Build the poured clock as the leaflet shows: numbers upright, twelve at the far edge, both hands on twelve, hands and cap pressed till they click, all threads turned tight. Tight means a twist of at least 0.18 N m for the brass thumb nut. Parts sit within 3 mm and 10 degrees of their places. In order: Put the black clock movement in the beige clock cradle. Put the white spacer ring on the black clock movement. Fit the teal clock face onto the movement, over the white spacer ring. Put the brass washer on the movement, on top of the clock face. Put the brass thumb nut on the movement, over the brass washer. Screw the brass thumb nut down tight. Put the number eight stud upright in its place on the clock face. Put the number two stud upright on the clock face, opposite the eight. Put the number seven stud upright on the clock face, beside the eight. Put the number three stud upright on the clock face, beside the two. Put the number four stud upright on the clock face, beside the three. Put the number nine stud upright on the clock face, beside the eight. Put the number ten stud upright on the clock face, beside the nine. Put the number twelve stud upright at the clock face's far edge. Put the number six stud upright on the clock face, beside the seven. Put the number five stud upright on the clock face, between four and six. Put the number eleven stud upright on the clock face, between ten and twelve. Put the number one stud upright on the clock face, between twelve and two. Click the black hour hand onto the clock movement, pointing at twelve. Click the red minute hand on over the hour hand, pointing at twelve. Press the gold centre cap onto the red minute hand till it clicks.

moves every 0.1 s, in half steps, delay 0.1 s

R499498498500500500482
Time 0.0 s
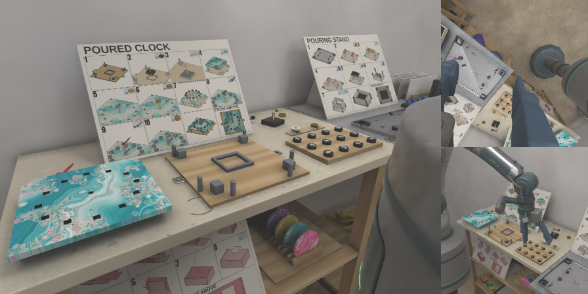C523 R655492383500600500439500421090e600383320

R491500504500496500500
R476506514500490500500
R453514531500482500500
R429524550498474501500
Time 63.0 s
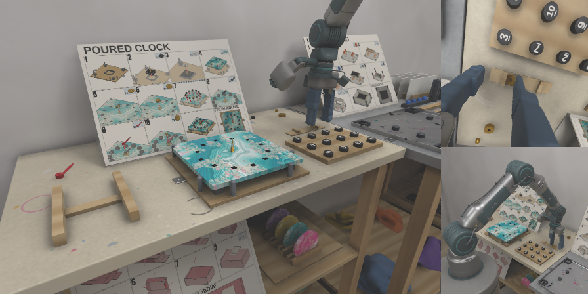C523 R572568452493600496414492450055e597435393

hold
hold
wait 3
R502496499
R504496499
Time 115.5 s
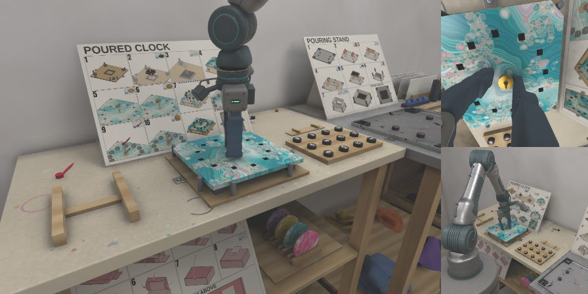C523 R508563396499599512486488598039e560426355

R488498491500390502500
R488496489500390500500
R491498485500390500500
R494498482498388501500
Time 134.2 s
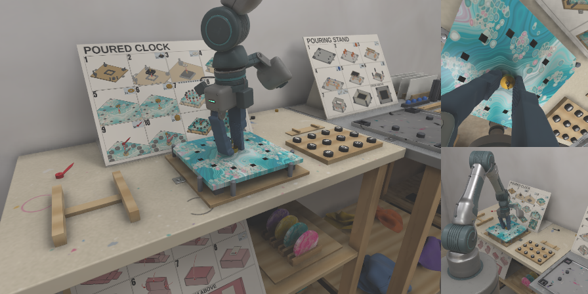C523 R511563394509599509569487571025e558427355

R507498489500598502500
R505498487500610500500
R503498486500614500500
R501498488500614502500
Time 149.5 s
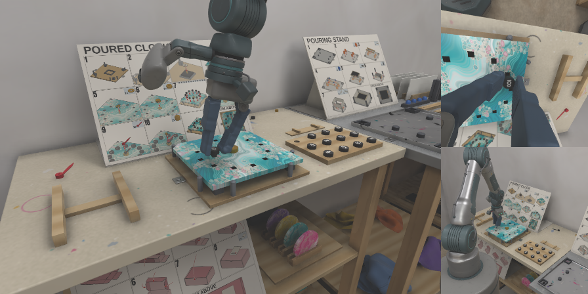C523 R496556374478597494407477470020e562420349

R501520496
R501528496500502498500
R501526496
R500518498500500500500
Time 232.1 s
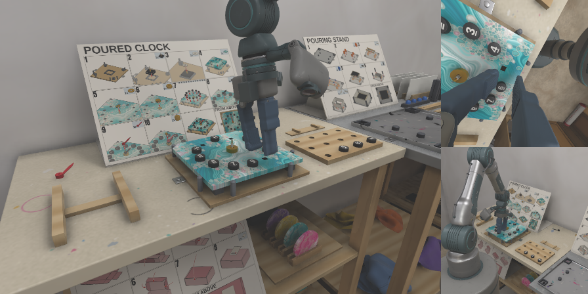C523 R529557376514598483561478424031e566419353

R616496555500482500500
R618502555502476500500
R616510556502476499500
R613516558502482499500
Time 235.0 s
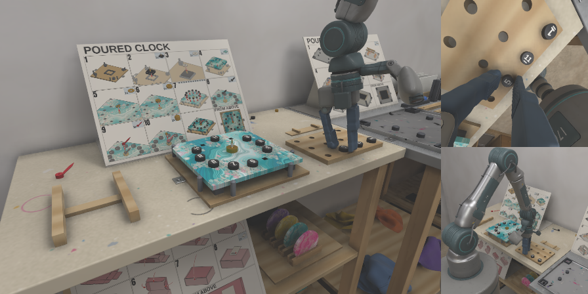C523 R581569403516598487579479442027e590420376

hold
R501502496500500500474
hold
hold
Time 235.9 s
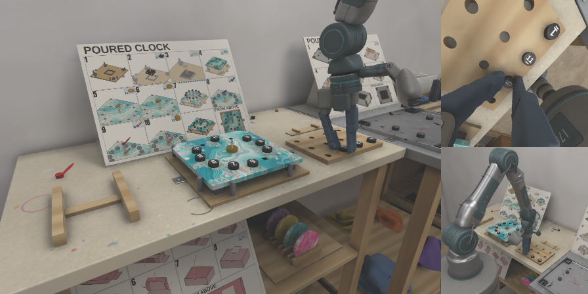C523 R580569404516598488579480442020e589420376

R500476498
R499468498
R487464493
R471466484
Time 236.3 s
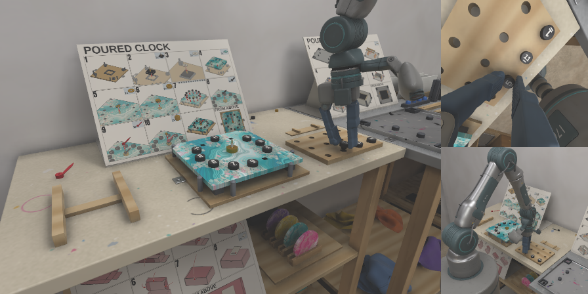C523 R580565404516598488579480442020e591418373

R439470472499500498500
R413474461
R396476455
R393476452
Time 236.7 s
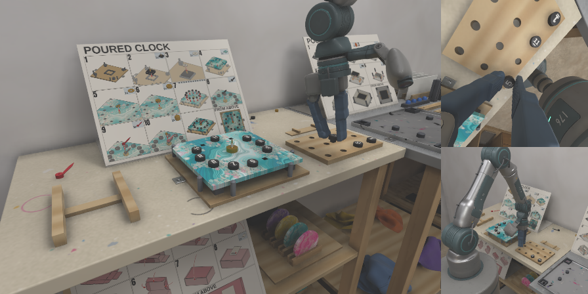C523 R568559398518598487578478442020e585415367

R393476452
R393480452
R394492454498502501500
R399502458
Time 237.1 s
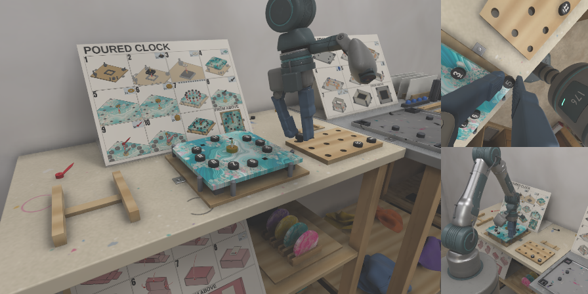C523 R546555388518598487578478442020e575415358

R422508468
R448508476
R476504488
hold
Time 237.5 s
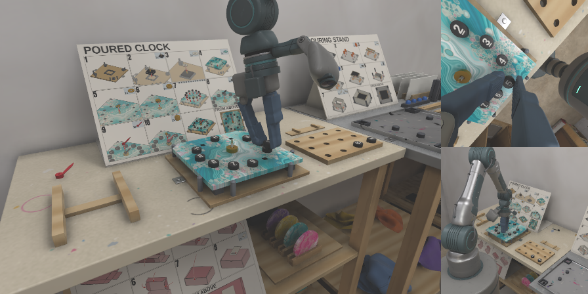C523 R529556381518597486578477441020e566420354

hold
hold
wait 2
R502498500
hold
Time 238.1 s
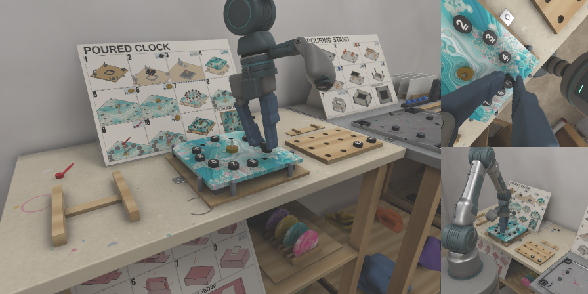C523 R528556380517598486578478441020e566420354

R502498500
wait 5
R502508499500500498500
R502518499
R503524497
R502524499
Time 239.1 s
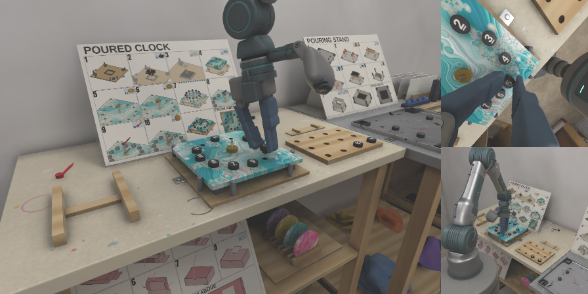C523 R528559380518597486578477441020e564422355

R502520499
R502512499
hold
hold
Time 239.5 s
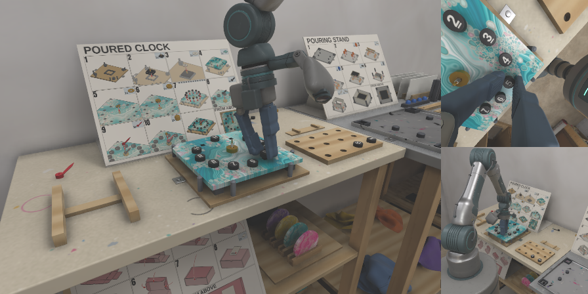C523 R528561380518598487578478441020e563423356

R504498501
R504490501
R501490502
R498492501
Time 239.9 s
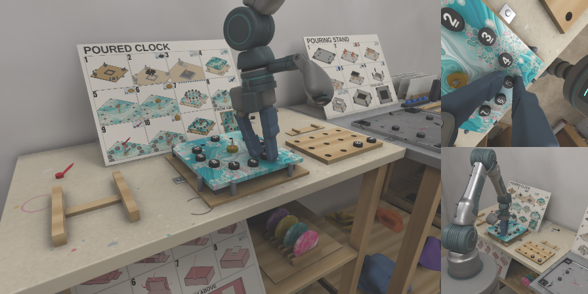C523 R528562380518597486578477441020e563424356

R496496499
R497496497
R501496496
R505496497
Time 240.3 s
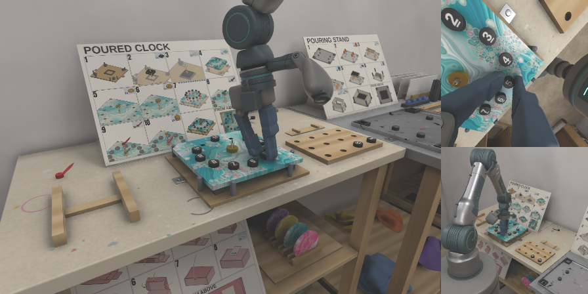C523 R528562380519597486578477441020e563424356

R506496500
R505498503
R501498502
R500500500
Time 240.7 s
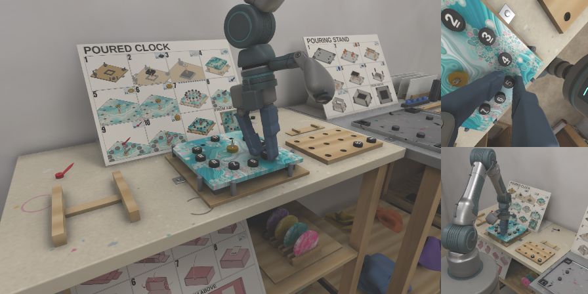C523 R528562380518597486578477441020e563423356

R500504498
R500506498
R500504498
hold
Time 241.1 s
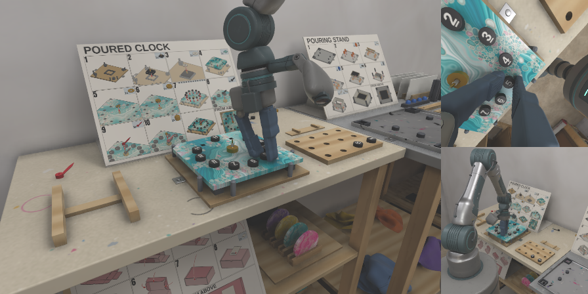C523 R528563380518597486578477441020e563424356

hold
R502500500500500500510
R502498500500500500507
hold
hold
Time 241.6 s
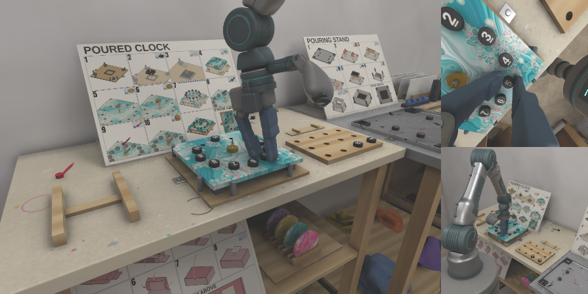C523 R528563380519597486578477441025e563424356

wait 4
R502500499
R503498497
R503488497
R507478498500502500504
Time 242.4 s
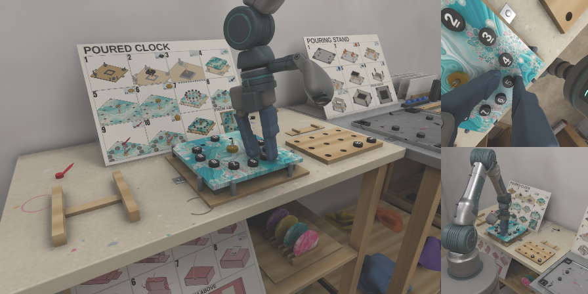C523 R528563380518597487578477441027e563424356

R523472506500510500500
R544472515500522500500
R567476528502538500500
R590484535502552499500
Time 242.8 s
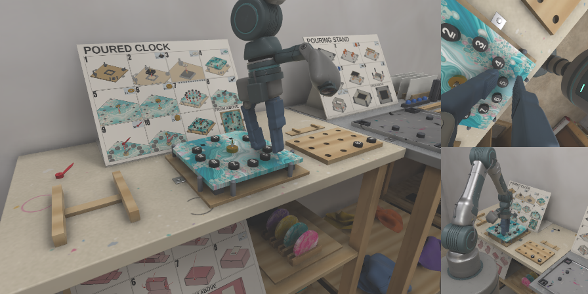C523 R532558382517597485573478435031e568420356

R601494542500558500500
R600500544500558500500
R600508544502558499500
R600510544502556499500
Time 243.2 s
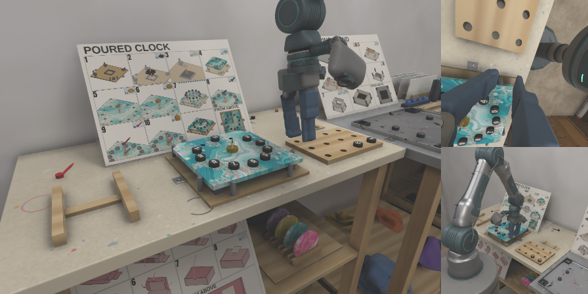C523 R552556391509598480541478412031e581415363

R600512544502556499500
R600512546502558499500
R596514545502556499500
R590512544502552500500
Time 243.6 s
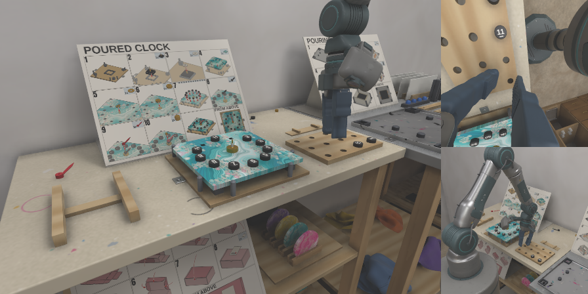C523 R573559401501598479500479402031e595415371

R570508532500540500500
R546504520500526498500
R520502509503512497500
R506500501502504499500
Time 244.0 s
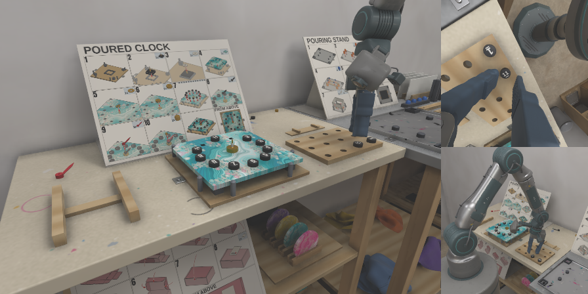C523 R587562409494598479473478406031e605416377

hold
hold
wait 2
R499496498
R499496496
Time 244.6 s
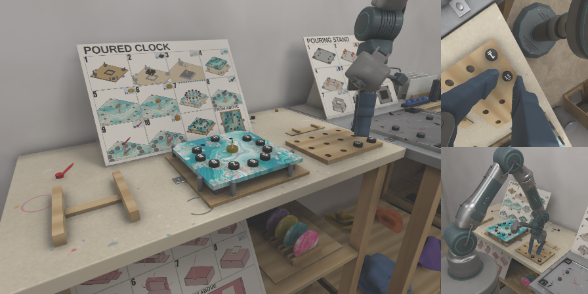C523 R589562409494598480469480407031e606416377

hold
hold
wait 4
R499506498500500500496
R499516496
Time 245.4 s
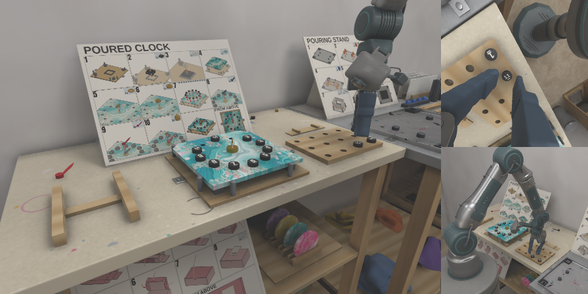C523 R589562409494598480469480407031e606416377

R499526496500500502500
R499528498
R500520498
R500512498
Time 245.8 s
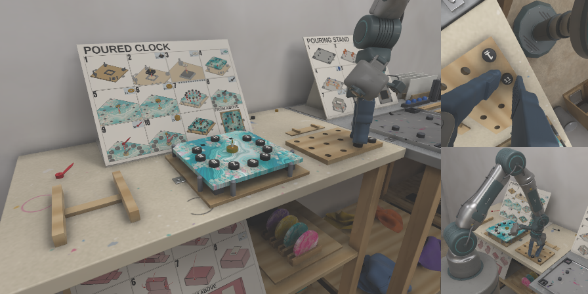C523 R589567409493598480469479407027e605419381

R500506498
R500506498
R500504498500500500473
hold
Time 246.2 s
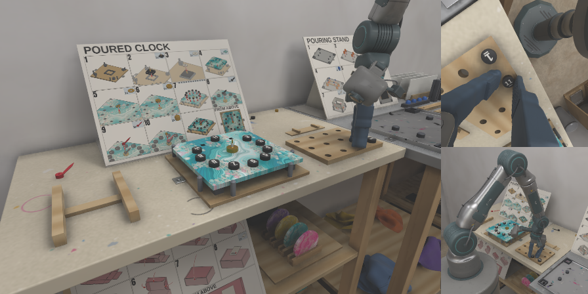C523 R589569409493598480469479407026e604421382

hold
hold
hold
hold
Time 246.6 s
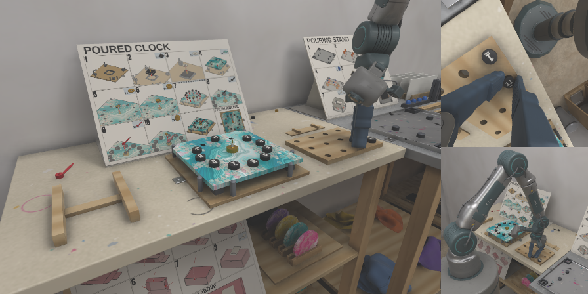C523 R589569410493598480469479407020e604421383

R501494496
R501488496
R501476496
R497466497500498500500
R485464496500492500500
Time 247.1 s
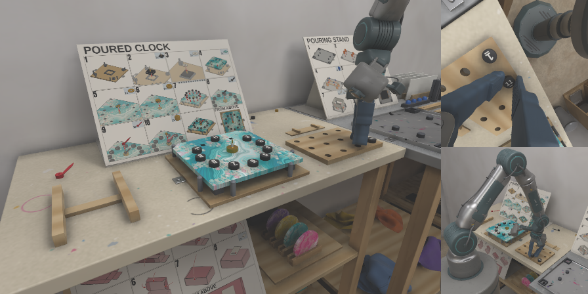C523 R589566409493598480469479407020e605419381

R464466495500482500500
R431474495500468500500
R403478492500454500500
R387482490500446500500
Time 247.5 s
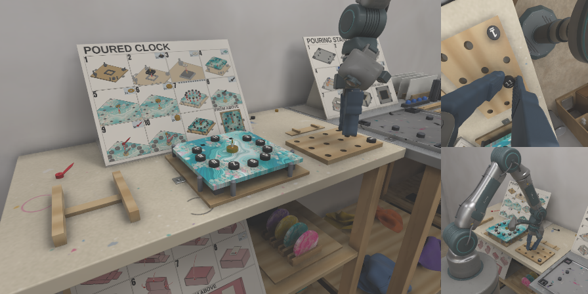C523 R578560408497598479486479403020e600416376

R385482489500446500500
R385482489500450502500
R386484487500452502500
R386484487500452502500
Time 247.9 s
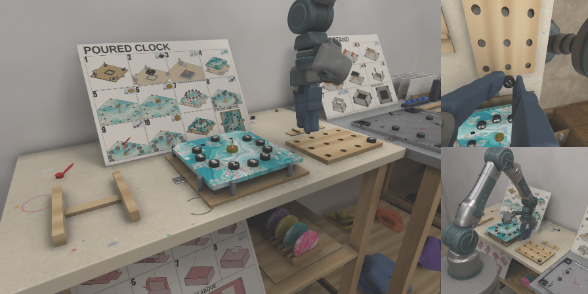C523 R553557406506598480524479405020e585419372

R383484489500454500500
R383484489500454500500
R383486489500454502500
R385490489500450502500
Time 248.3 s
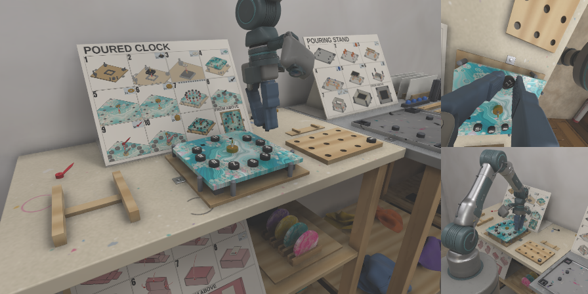C523 R528554404514598483555478420020e571425367

R387498492500446502500
R386508493500440502500
R393514497500438502500
R418514498500450500500
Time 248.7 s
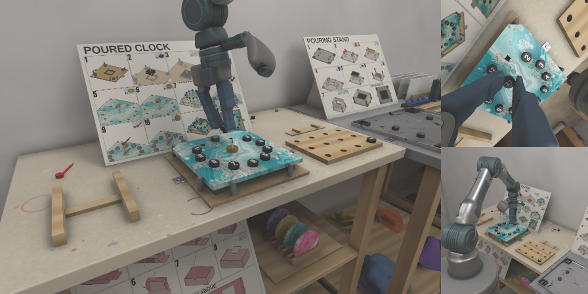C523 R504554402520597488583477450020e557436364

R447510499500466502500
R475504500501484502500
hold
R502496499500500502500
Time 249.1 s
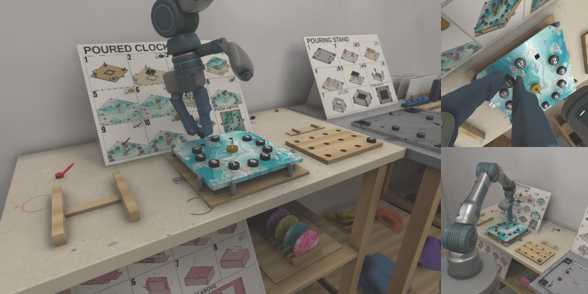C523 R493557402522597493592477469020e548445362

hold
R502498500500500500500
hold
hold
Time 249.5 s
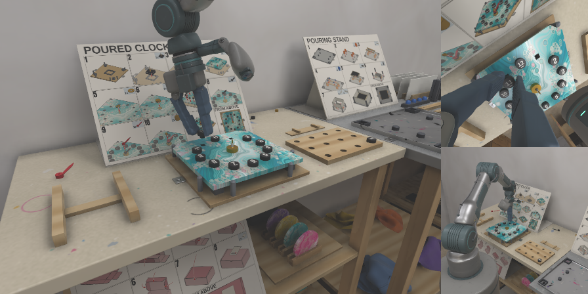C523 R493557402521597493592478469020e549445362

hold
hold
hold
hold
R504496501
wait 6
R501506496500496500500
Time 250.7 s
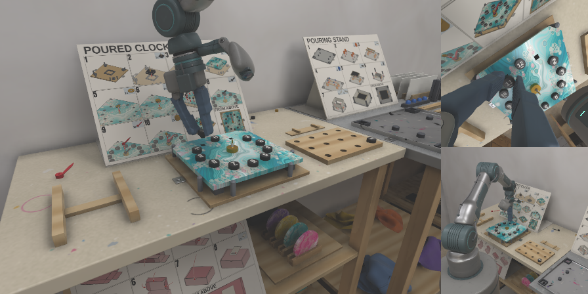C523 R494556402521597493592477469020e549445362

R501516494500494500500
R501524494
R501526494502496500500
R503520497
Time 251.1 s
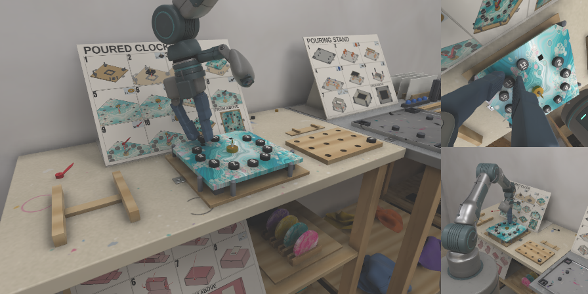C523 R494560401522597493593477471020e548446362

R502510499
R502504500
hold
hold
R502498499500500500510
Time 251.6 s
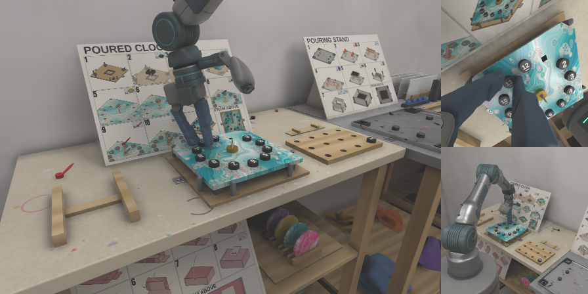C523 R494563401522597494594478472020e547447362

R502498499500500500507
hold
hold
hold
hold
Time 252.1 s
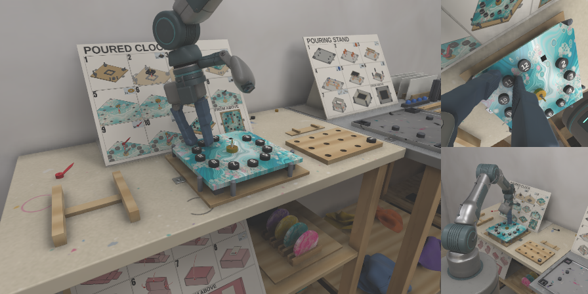C523 R494562401521598494594478472027e547447362

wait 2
R504500499
R504496499
R506486500
R511476499500500498504
R529470501
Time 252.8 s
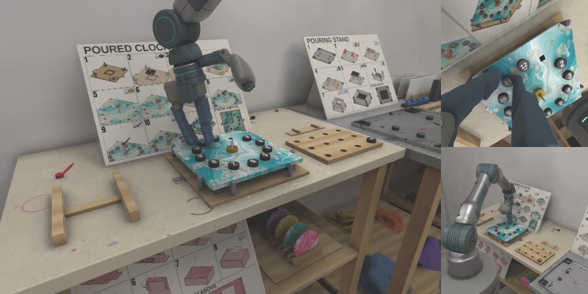C523 R494561401522597494594478472027e547446362

R550474505500498500500
R581478513500496502500
R606484515500496502500
R618486516500496500500
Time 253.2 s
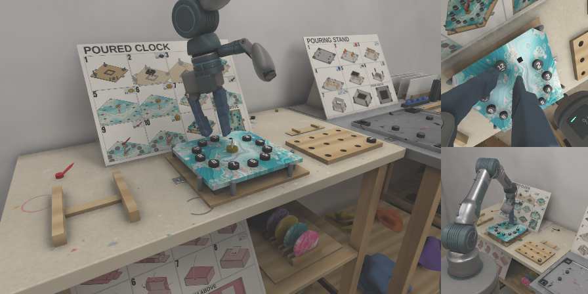C523 R507557403521598495594478474031e553438362

R620490516500494498500
R619494518499494498500
R617498518498494500500
R617502518500492500500
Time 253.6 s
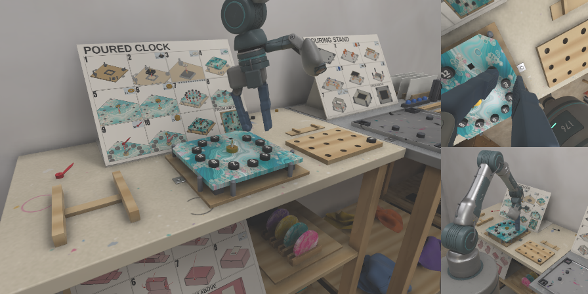C523 R532555407521598495595478478031e566426364

R620506516502490500500
R618508516500492498500
R618508516500494498500
R618508516500494498500
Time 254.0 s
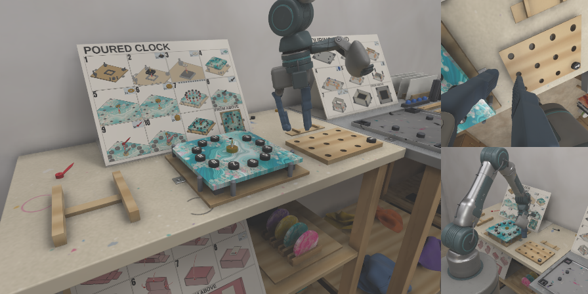C523 R557557411520598496596479484031e579420368

R618508514
R618510514500496498500
R616510513500496498500
R616510513500496498500
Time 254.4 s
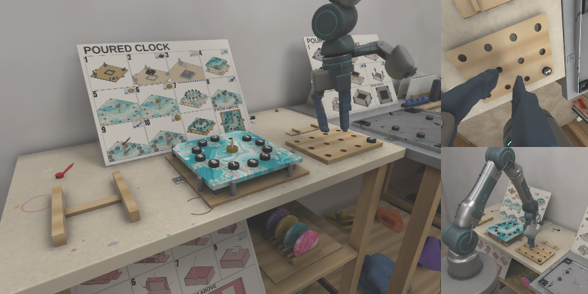C523 R582560415520598497597480488031e591416372

R611508512502496499500
R584506509
R554502506
R526500503500500498500
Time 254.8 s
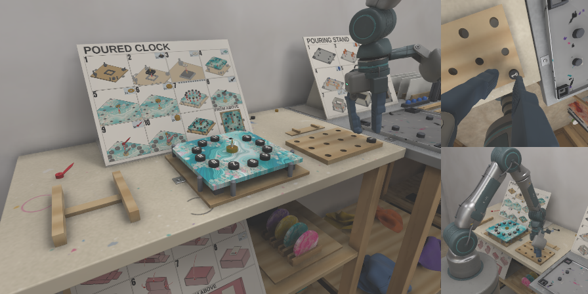C523 R602562418520598498597480489031e603415376

hold
hold
hold
R500498498
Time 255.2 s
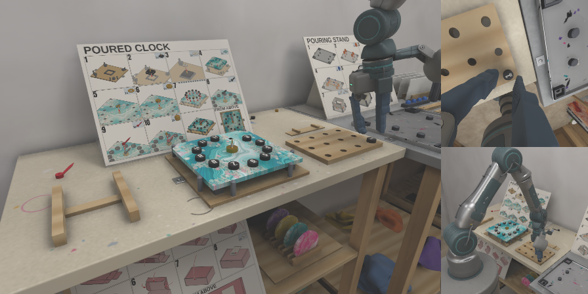C523 R604562418520598498597480489031e604415376

hold
R499498498
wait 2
R501498496
hold
